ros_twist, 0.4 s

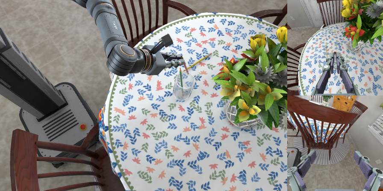R 599 -325 263, 30 82 -48, 95 -20 26, 106. L 435 549 311, 12 79 -61, 99 -16 -1, 6. Camera 716 248 997, -33 19 -93, 56 83 -3

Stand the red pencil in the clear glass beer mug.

right_twist: {linear: {x: 0.000, y: 0.000, z: 0.000}, angular: {x: 0.00, y: 0.00, z: 0.00}}
right_gripper: {position: 0.106}
left_twist: {linear: {x: 0.032, y: 0.063, z: -0.181}, angular: {x: -0.39, y: 0.21, z: 0.03}}
left_gripper: {position: 0.000}
